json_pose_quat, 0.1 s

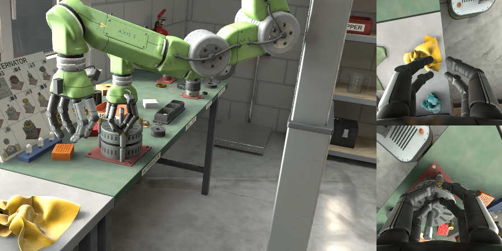R 453 49 113, 0 0 -100, 67 74 0, 7, tips 18 -11 146, 18 13 147, -18 5 145, -18 -5 145. L 393 411 241, 0 0 -100, -99 17 0, 23, tips 18 20 147, 18 -20 147, -18 -19 147, -18 19 147. Base. Camera -107 1170 614, 27 -90 -36, -95 -31 8
{"right": {"position": [0.453, 0.049, 0.113], "rotation": [0.002, -0.362, -0.932, 0.000], "gripper": 0.007, "thumb": [0.018, -0.011, 0.146], "index": [0.018, 0.013, 0.147], "middle": [-0.018, 0.005, 0.145], "ring": [-0.018, -0.005, 0.145]}, "left": {"position": [0.393, 0.411, 0.241], "rotation": [0.001, 0.644, -0.765, -0.002], "gripper": 0.023, "thumb": [0.018, 0.020, 0.147], "index": [0.018, -0.020, 0.147], "middle": [-0.018, -0.019, 0.147], "ring": [-0.018, 0.019, 0.147]}, "base": [0.000, 0.000, 0.000]}

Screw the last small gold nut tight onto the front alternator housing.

{"right": {"position": [0.453, 0.048, 0.112], "rotation": [0.002, -0.363, -0.932, 0.000], "gripper": 0.000, "thumb": [0.019, 0.003, 0.140], "index": [0.018, -0.009, 0.137], "middle": [-0.018, -0.012, 0.136], "ring": [-0.018, 0.011, 0.136]}, "left": {"position": [0.393, 0.412, 0.241], "thumb": [0.018, 0.020, 0.146], "index": [0.018, -0.019, 0.147], "ring": [-0.018, 0.019, 0.146]}}
